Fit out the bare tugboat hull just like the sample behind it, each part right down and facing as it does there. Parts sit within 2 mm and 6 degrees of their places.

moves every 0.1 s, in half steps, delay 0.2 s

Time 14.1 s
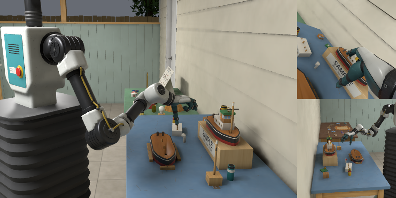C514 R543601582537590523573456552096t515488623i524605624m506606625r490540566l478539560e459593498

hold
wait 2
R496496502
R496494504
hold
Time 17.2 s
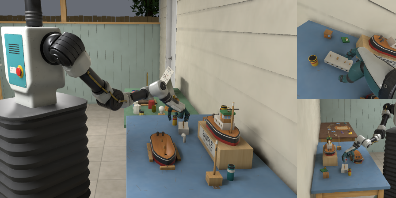C514 R540625644503595530599501490066t515508625i523589625m506589625r490540565l479539559e457580575

R500490496492490499500
R501486492484478499500t500499500
R501480492480474500500
R501482492480474500500
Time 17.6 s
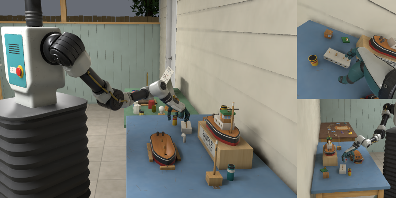C514 R541624643502596528600500492072t515504624i523591625m506590625r490540566l479539560e457579575

R501482492480474498500
R499484492480472498500
R499482492480474496500
R499482490479474494500
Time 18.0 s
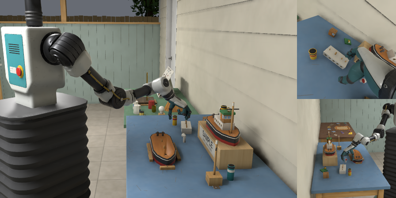C514 R542622641499599515600500509073t515503624i523591625m506590625r490540566l479539560e459578576

R499484490481474494500
R499486492482476496500
R499490494488484497500
R498492498
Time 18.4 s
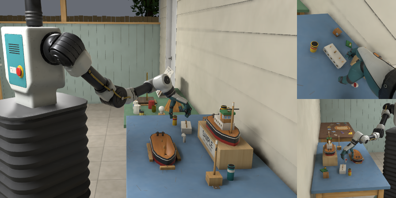C514 R542619639501600500596499529073t515503624i523591625m506590625r490540566l479539560e460577576

R496496498500500500500
R496496500
hold
B502503498
B504509493
